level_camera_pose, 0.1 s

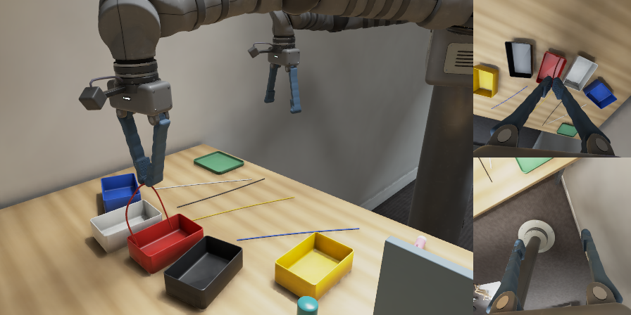R 130 290 1084, 0 100 0, -47 0 88, 124. L -151 272 565, 1 100 0, -81 1 58, 1. Camera 1233, -1 39 92, 100 2 0
R532572521500600500453500588124 L462568391501600500419501558001

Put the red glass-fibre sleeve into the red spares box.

L458576388500600500419500558005
